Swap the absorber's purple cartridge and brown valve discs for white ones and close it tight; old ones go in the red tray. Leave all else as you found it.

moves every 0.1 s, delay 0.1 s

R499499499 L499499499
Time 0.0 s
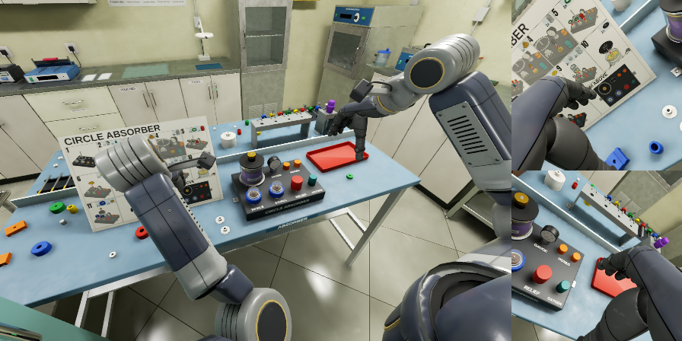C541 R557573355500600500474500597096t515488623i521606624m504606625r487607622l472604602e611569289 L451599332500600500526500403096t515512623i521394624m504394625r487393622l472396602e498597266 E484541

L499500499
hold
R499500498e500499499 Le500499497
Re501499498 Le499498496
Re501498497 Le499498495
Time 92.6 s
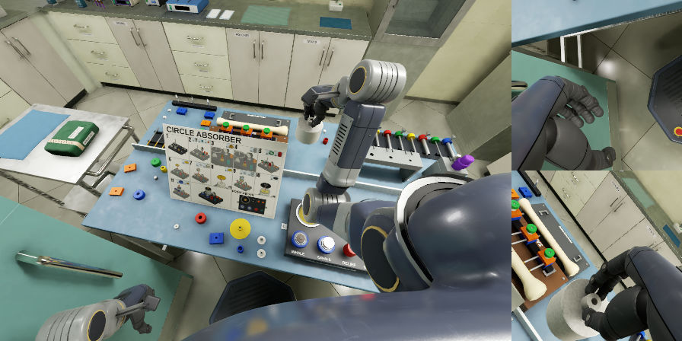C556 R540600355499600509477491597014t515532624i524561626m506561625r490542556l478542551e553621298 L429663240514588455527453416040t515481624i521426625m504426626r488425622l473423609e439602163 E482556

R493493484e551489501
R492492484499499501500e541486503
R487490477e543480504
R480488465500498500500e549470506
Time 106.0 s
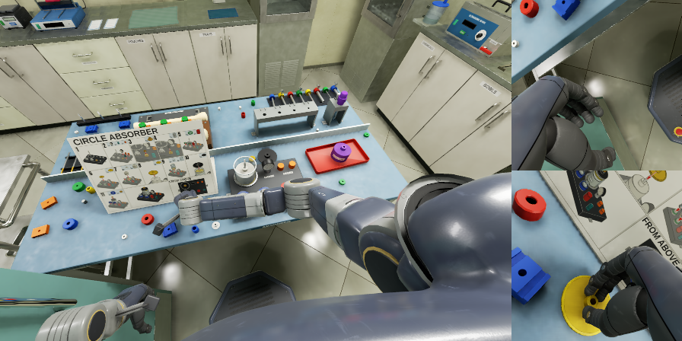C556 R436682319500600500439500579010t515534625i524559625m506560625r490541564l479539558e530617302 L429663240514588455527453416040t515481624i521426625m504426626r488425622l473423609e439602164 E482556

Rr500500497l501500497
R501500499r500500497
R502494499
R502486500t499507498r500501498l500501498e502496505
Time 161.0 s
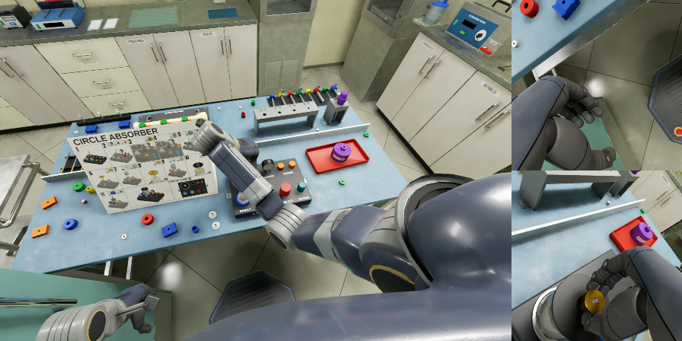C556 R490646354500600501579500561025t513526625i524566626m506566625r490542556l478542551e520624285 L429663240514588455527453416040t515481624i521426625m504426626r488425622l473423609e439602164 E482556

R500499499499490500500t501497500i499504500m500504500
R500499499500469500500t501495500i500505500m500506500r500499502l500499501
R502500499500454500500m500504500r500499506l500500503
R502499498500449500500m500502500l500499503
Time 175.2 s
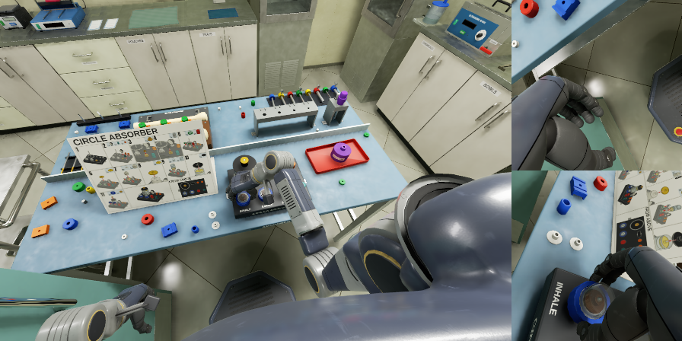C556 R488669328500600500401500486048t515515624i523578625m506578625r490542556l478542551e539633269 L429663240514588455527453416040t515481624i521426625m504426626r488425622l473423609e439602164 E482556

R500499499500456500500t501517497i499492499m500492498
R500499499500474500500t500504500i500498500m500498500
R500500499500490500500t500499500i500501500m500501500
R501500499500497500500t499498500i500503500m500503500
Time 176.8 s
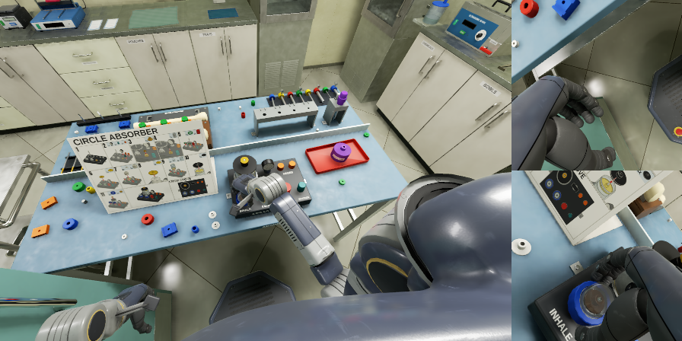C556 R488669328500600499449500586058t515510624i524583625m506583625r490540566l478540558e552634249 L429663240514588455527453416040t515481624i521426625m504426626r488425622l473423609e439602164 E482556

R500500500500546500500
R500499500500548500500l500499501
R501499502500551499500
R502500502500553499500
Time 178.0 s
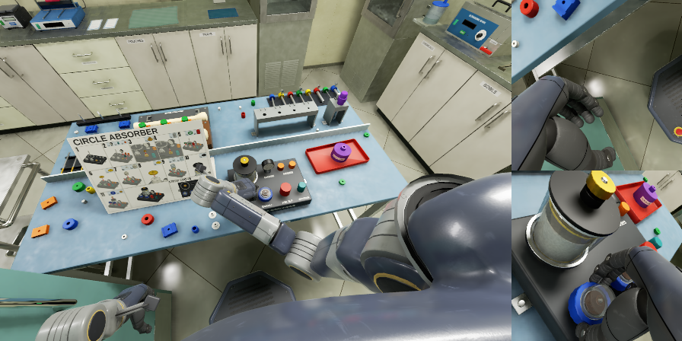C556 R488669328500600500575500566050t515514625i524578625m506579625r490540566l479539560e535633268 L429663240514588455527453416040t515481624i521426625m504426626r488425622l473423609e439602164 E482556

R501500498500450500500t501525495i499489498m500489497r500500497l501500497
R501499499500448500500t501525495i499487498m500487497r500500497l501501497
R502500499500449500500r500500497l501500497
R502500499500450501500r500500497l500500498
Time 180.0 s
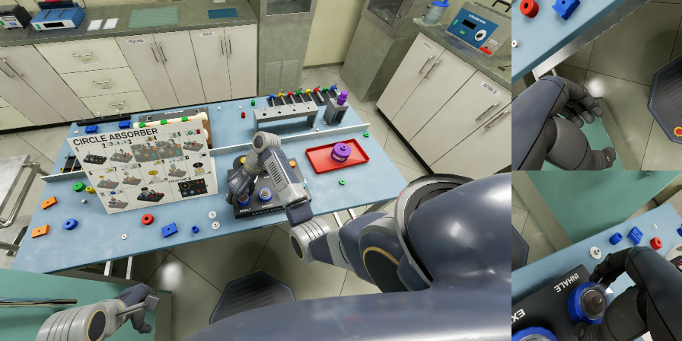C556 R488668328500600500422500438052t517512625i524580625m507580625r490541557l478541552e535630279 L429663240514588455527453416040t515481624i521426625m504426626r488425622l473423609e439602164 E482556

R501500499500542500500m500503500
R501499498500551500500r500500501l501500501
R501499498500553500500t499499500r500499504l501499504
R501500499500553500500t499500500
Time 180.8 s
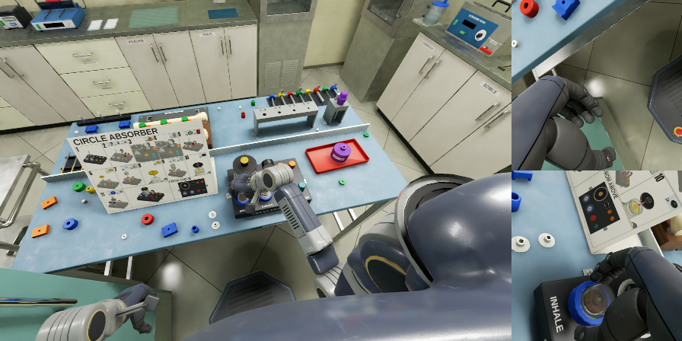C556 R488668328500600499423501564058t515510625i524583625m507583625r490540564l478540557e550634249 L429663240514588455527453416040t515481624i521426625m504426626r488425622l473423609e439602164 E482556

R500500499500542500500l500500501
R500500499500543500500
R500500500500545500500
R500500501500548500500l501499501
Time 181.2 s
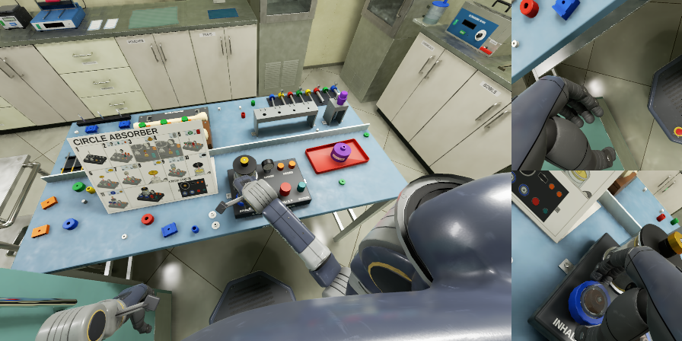C556 R488668328500600500477500597058t515510625i524583625m507583625r490540566l478540558e550634252 L429663240514588455527453416040t515481624i521426625m504426626r488425622l473423609e439602164 E482556

R501500502500551500500
R502500502500553500500
R501500500500553500500
R501499500500552499500t500502500i500497500m500497500
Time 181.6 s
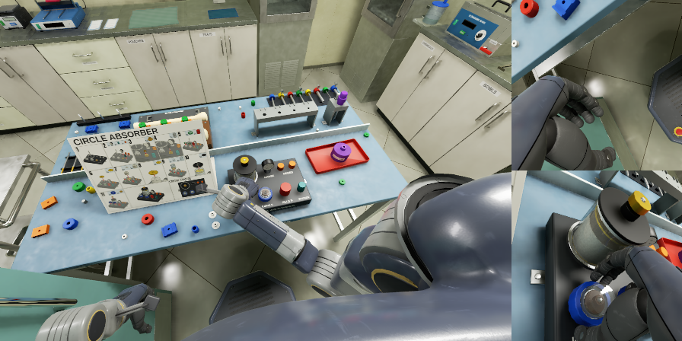C556 R488668328499600500550500587058t515510625i524583625m507583625r490540566l479539559e538633265 L429663240514588455527453416040t515481624i521426625m504426626r488425622l473423609e439602164 E482556

R501499499499535499500t500505500i500495500m500495500
R501499499i500495500m500495500
Rt500505500i500495500m500498500
Rt500501500i499499500
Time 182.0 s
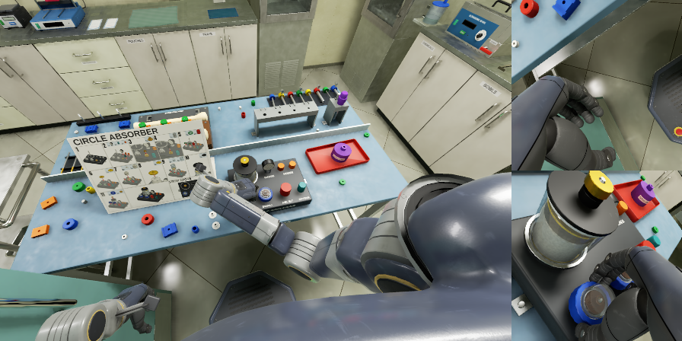C556 R488668328500600500580500560051t515513625i524579625m507580625r490540566l479539559e531632270 L429663240514588455527453416040t515481624i521426625m504426626r488425622l473423609e439602163 E482556

Rt500511499i499495500m500495499r500500499l500500499
Rt500520497i499491499m499490498r500500497l500500497
R501500499500499500500t501523495i499489498m499489497
R501500499500483500500t500519497i499491499m500491498r500500497l501500497
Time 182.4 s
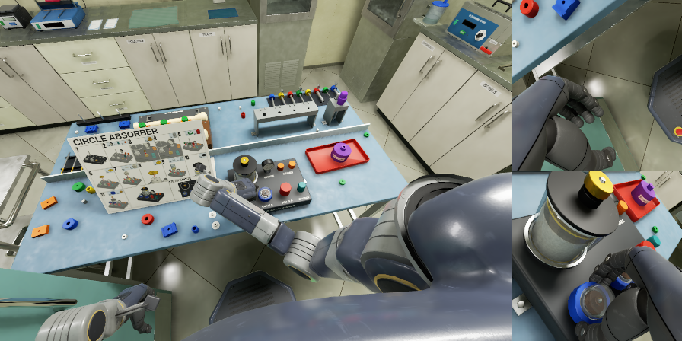C556 R488668328500600500580500560048t516515625i524578625m506579625r490540564l479539557e531632270 L429663240514588455527453416040t515481624i521426625m504426626r488425622l473423609e439602164 E482556

R501500499500461501500i499490499m500490498r500500497
R502500499500450501500t500517497r500500497l501501498
R502500499500448500500t501516497i499491499m500491498r500500497l500500498
R501500499500448500500t500516498i499492499r500500497l500500498
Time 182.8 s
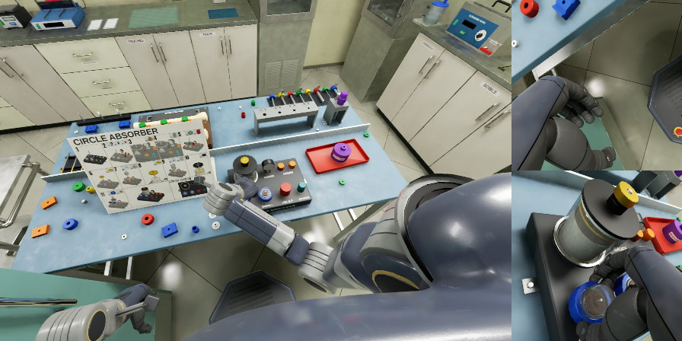C556 R488668328500600500535500594048t516515624i524578625m506578625r490540560l479540554e545634259 L429663240514588455527453416040t515481624i521426625m504426626r488425622l473423609e439602164 E482556

R501500499500449500500t499515498m500492499l500500498
R501500499500452501500m500493499r499501498l500501498
R501500499500456501500
R502500499500458501500
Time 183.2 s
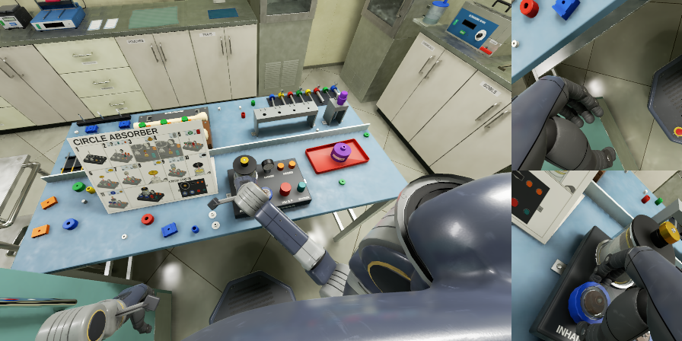C556 R488668328500600499463501593048t515515624i524578625m506578625r490540557l479540552e551634249 L429663240514588455527453416040t515481624i521426625m504426626r488425622l473423609e439602164 E482556

R502500500500458501500t500514498i499493499r500501499l500501499
R501500500500458500500
R501500500500455500500r500502499
R501500500499450500500
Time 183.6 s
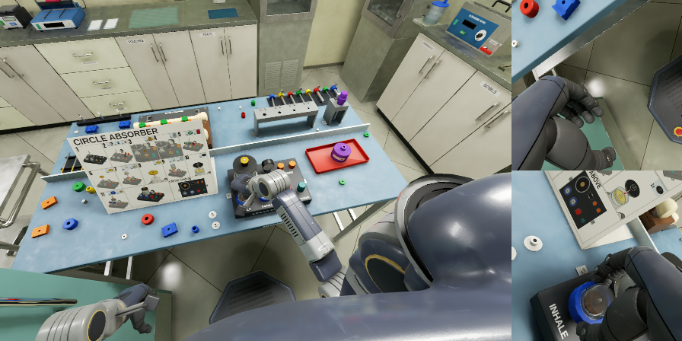C556 R488668328501600500415500553048t515515624i524578625m506578626r490541556l478542551e547634253 L429663240514588455527453416040t515481624i521426625m504426626r488425622l473423609e439602164 E482556

R501500500499448500500
R500500500499447501500
R500500500499447501500
R500499500499448500500t500513498i500494499m500494498e479489546
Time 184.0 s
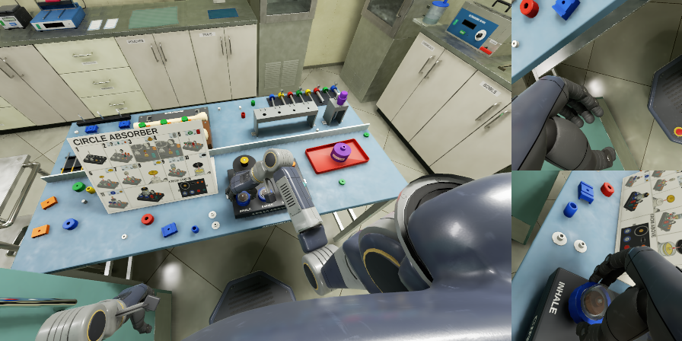C556 R488668328500600500402500478048t515514624i524577625m506578625r490543556l478542551e539633271 L429663240514588455527453416040t515481624i521426625m504426626r488425622l473423609e439602164 E482556

R500499500499462500500t500506500i500497500m500497500
R500499500500482500500t499500500i500501500m500501500
R500499500500494500500t499499500i499502500m500502500
Rt499498500i499503500m500503500
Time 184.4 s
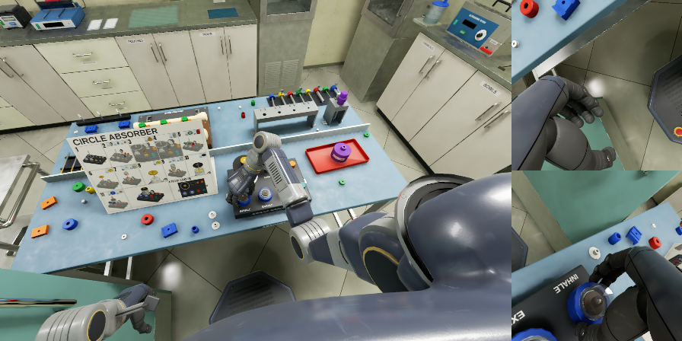C556 R488668328500600501422500438051t516513625i524579625m506579625r490543556l478542551e535630279 L429663240514588455527453416040t515481624i521426625m504426626r488425622l473423609e439602163 E482556

R501500499499515500500t499497500i500504500m500504500
R501500499500537499500t499497500
R501500498500550500500r500499502l500499501
R501499498500553500500t500499500r500499504l500499504
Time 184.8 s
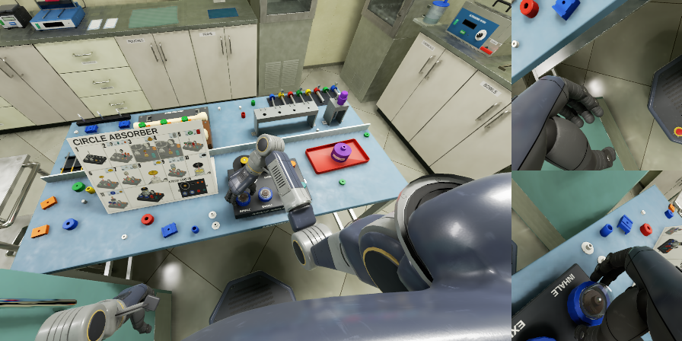C556 R488668328500600500405500468058t515510625i524582625m506583625r490543556l478542551e539633268 L429663240514588455527453416040t515481624i521426625m504426626r488425622l473423609e439602163 E482556

R501499499500553500500t500501500r500499503l501498504
R501500500500553500500r500499506l500500504
R500500500500550500500l500500502
R500499499501546500500r500499505l500500502
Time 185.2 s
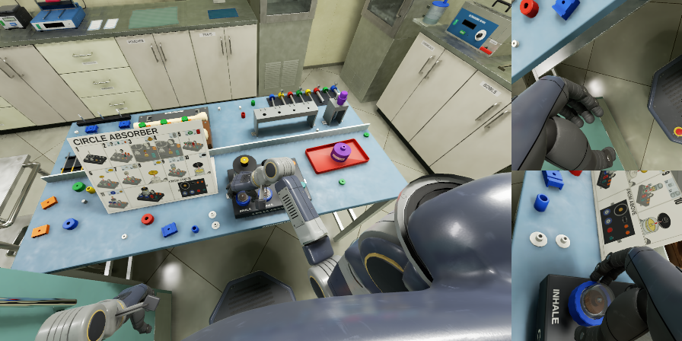C556 R488668328501600499411501546058t515510625i524583625m506583625r490541562l478540556e548634252 L429663240514588455527453416040t515481624i521426625m504426626r488425622l473423609e439602164 E482556

R500500499501543500500r500500502l500500502
R500500499500542501500r500500502
R500500500500543501500l500500502
R500500500500545500500
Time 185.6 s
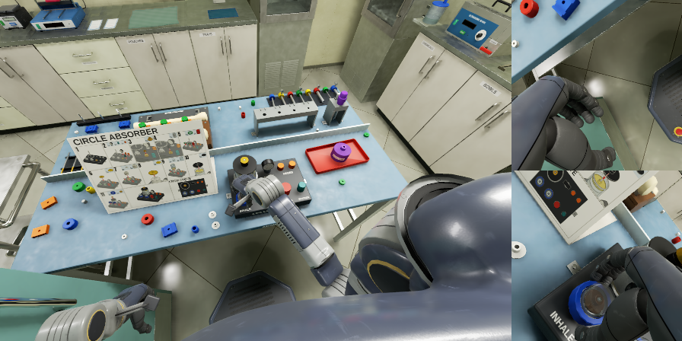C556 R488668328500600499456500590058t515510625i524583625m506583625r490540566l478540558e552634249 L429663240514588455527453416040t515481624i521426625m504426626r488425622l473423609e439602164 E482556

R500500501500547499500l501499502
R500499501500550500500l501499501
R501499501500552500500
R501500500500553500500
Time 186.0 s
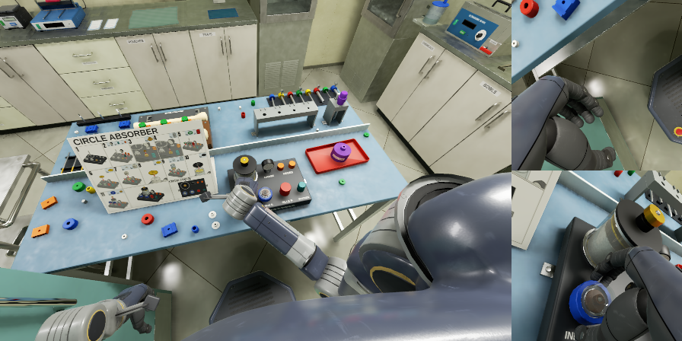C556 R488668328499600500526500596058t515510625i524583625m506583625r490540566l479539560e543634260 L429663240514588455527453416040t515481624i521426625m504426626r488425622l473423609e439602164 E482556

R501500500499554499500
R502499500499542499500t500505500i500495500m500495500
R501499499
Ri500495500m500495500
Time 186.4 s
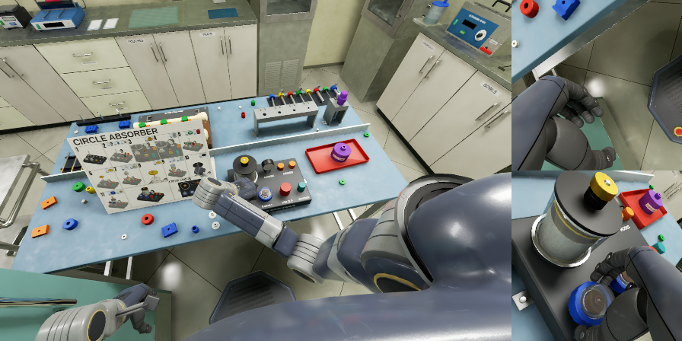C556 R488668328500600501580500560053t515513625i524580625m506581626r490540566l479539560e531632270 L429663240514588455527453416040t515481624i521426625m504426626r488425622l473423609e439602163 E482556

R502500499499499500500t500499500i499500500m500500499
R501500499500486500500t500504499i499498500m500497499r500500499
R501500499500466500500t500510499i499495500m500495499r500500497l500500498
R501500499500453501500t500513498i500493499m500494499l501500497
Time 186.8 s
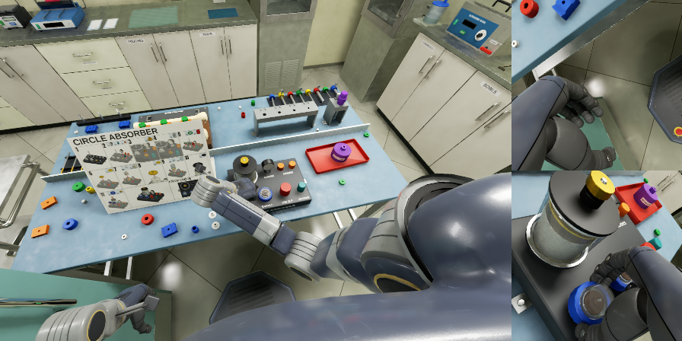C556 R488668328500600500570500571051t515514624i523579625m506579625r490540566l479539560e536633266 L429663240514588455527453416040t515481624i521426625m504426626r488425622l473423609e439602164 E482556

R501500499500448501500m500494499r500500497
R501499499500448500500t500513498i500493499m500493499r500500497l501501497
R501499499500450500500r500500497
R501500499500452500500r500500497l500500498
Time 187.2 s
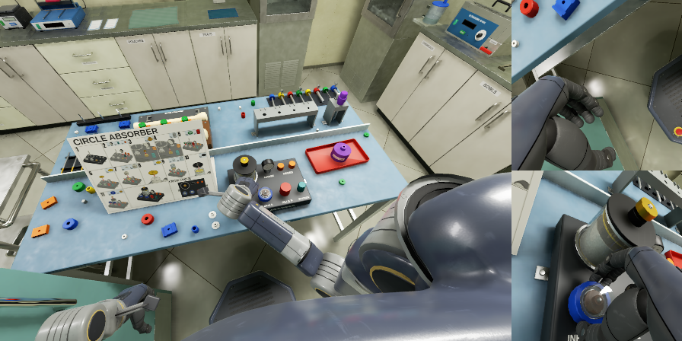C556 R488668328500600499501501600049t515515624i524579625m506579625r490540562l479540556e549634253 L429663240514588455527453416040t515481624i521426625m504426626r488425622l473423609e439602164 E482556

R500500499500455500500r500500497l500500498
R501499499500457501500
R501499499500457501500r500501498l500501498
R501500500500457500500
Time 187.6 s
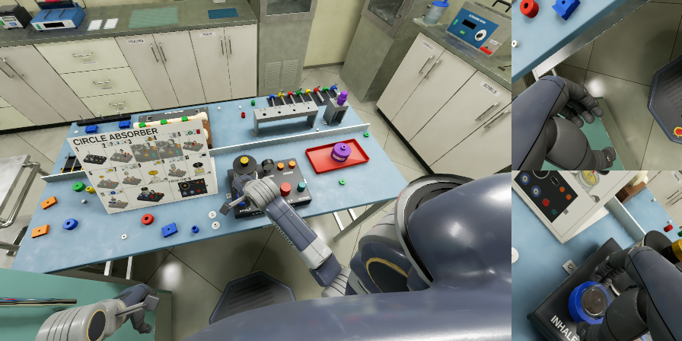C556 R488668328500600500439500579049t515515624i524579625m506579625r490540559l479540553e551634248 L429663240514588455527453416040t515481624i521426625m504426626r488425622l473423609e439602164 E482556

R500500500500455500500
R500500499500451500500r499501499l500501499
R500500499500448500500
R500499500500447500500
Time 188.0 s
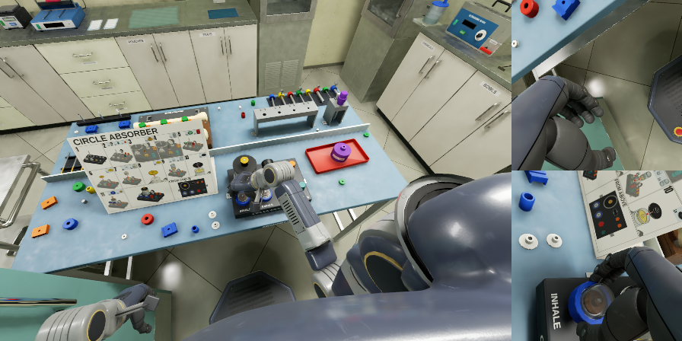C556 R488668328500600500402500521049t515515624i524578625m506578625r490541557l478541552e543634260 L429663240514588455527453416040t515481624i521426625m504426626r488425622l473423609e439602164 E482556

R500499500500447500500r500501499
R500499499500447500500e478489545
R500499499500459500500t500507500i500497500m500497500
R500499499500479500500t499500500i500501500m500501500r500499500
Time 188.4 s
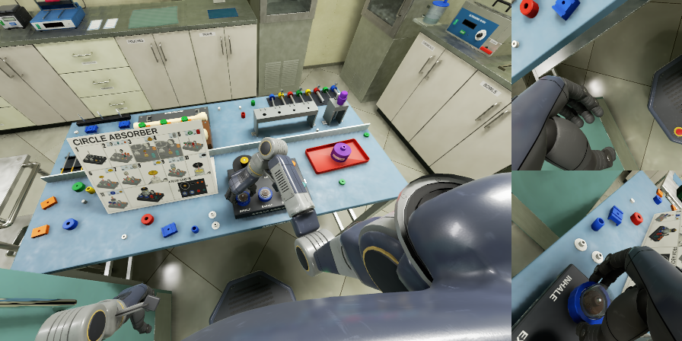C556 R488668328500600500415500447049t515514624i524578625m506578625r490542556l478542551e535630277 L429663240514588455527453416040t515481624i521426625m504426626r488425622l473423609e439602163 E482556

R501499499500493500500t499499500i500502500m500502500
R501500499500497499500t499498500i500503500m500503500
R500500499500510499500t500497500i500504500m500504500
R500500499500533500500i500503500
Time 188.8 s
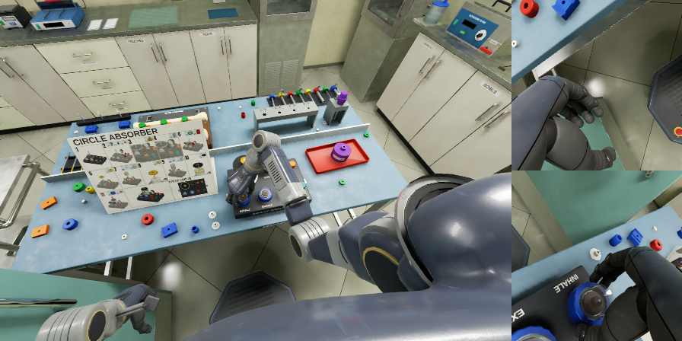C556 R488668328500600500422500438054t515512624i524581625m506580625r490541557l478542551e535630278 L429663240514588455527453416040t515481624i521426625m504426626r488425622l473423609e439602164 E482556

R501500499500549500500
R502500499500553500500r500499502l500499502
R501500499501553500500r500499506l501498503
R501500499501554500500l500498505
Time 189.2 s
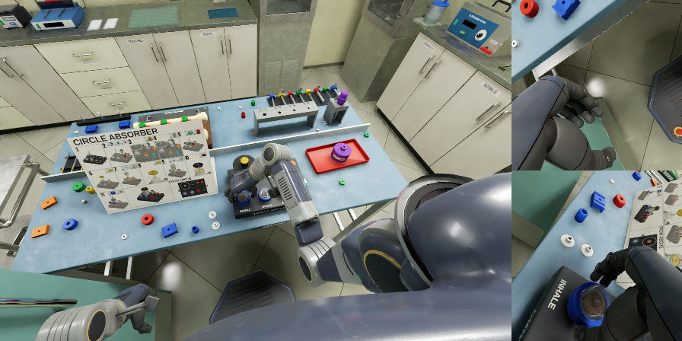C556 R488668328500600499400500504058t515510624i524583625m506583625r490540558l478541553e543634259 L429663240514588455527453416040t515481624i521426625m504426626r488425622l473423609e439602164 E482556

R500499499501551500500
R500499500501547500500t500501500r500500502l500500502
R500499500500544500500r500500502l501500502
R500500500500543501500r500500502
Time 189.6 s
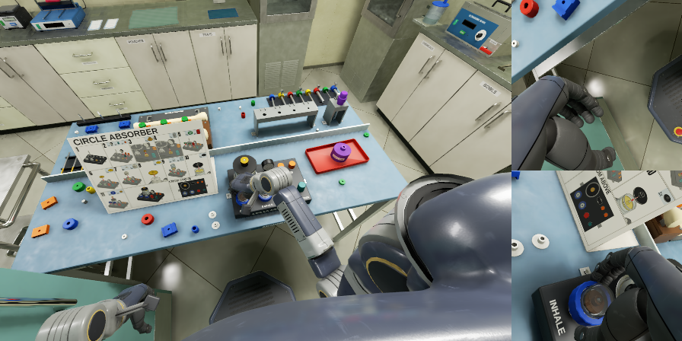C556 R488668328501600500429501570058t515510624i524583625m506583625r490540563l478539557e551634249 L429663240514588455527453416040t515481624i521426625m504426626r488425622l473423609e439602164 E482556

R500500500500543501500r500500502l500500502
R500500499500544500500r500500502l500500502
R500500500500547500500
R501499501500550500500
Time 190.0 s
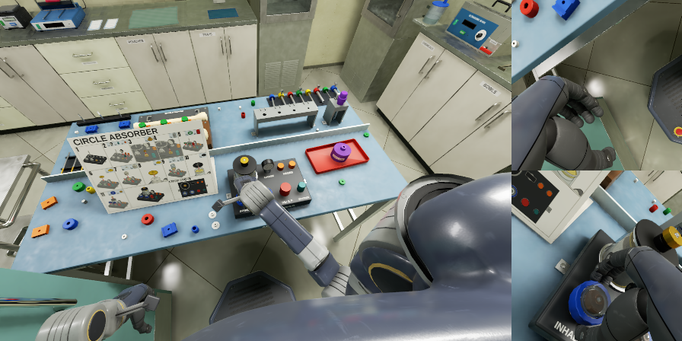C556 R488668327500600499486501599058t515510624i524583625m507583625r490540566l479539559e550634253 L429663240514588455527453416040t515481624i521426625m504426626r488425622l473423609e439602164 E482556

R501499501500552499500
R501500501500553499500
R501500500500554500500
R501499499500546500500t500505500i500495500m500495500
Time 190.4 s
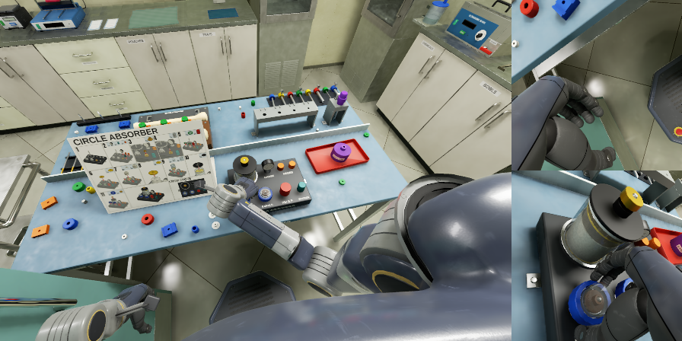C556 R488668328500600501560500580058t515510624i524583625m506583625r490540566l479539560e535633267 L429663240514588455527453416040t515481624i521426625m504426626r488425622l473423609e439602164 E482556

R501499499499524500500
Rt500505500i500495500m500495500
Rt499500500i499500500m500499500
Rt500505500i499498500m500498500r500500499l500500499
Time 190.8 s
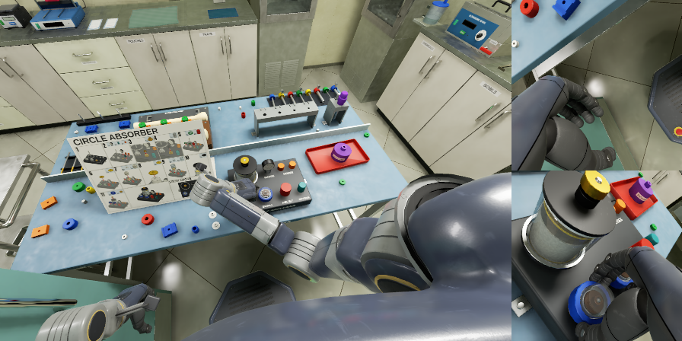C556 R488668328500600500582500558051t515514624i524579625m507580626r490540566l479539560e531632270 L429663240514588455527453416040t515481624i521426625m504426626r488425622l473423609e439602163 E482556

Rt500510499i499495500m500495499r500500497l500500497
Rt500514498i500493499m500494498l501500497
R501500499500491500500r500500497
R501500500500471500500t500513498i499492499m499493498r500500497l501501498
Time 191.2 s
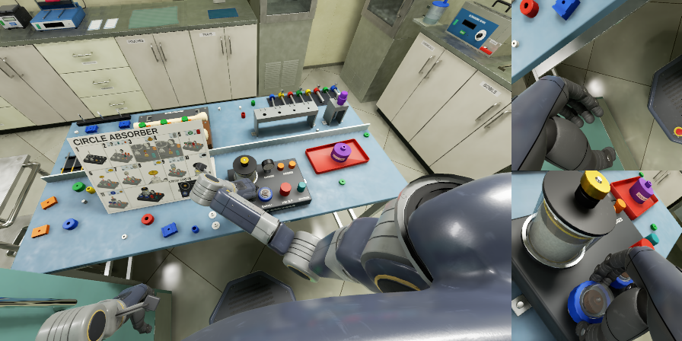C556 R488668328500600500580500559049t515515624i524579625m507579625r490540563l479539557e532632269 L429663240514588455527453416040t515481624i521426625m504426626r488425622l473423609e439602164 E482556

R501500499500454500500t501513498r500500497l501500498
R501499499500448500500m500493499r500500497l500500498
R501499499500448500500r500500497l500500498
R500500499500449501500
